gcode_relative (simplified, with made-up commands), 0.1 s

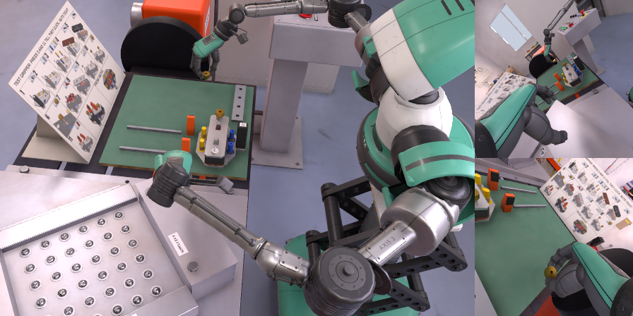R 549 -456 69, 0 0 -100, 92 40 0, 17, tips 15 28 124, 24 62 125, 6 59 125, -9 40 59, -21 39 54. L 560 116 178, 1 -21 -98, -4 98 -21, 67, tips 15 -6 125, 24 -88 126, 6 -88 125, -10 -40 66, -21 -39 59. Base. Camera 480 752 951, -4 -68 -73, -100 -2 7

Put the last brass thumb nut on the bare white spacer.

T1 G91 G1 X-0.5 Y7.3 Z16.2 A0.4 B0.2 C5.5 S2.2
T1 M100 (thumb) 0.1 1.0 0.0
T1 M100 (little) -0.3 1.0 -1.1
T2 G91 G1 X0.0 Y0.0 Z0.0 A0.0 B0.0 C0.0 S67.6
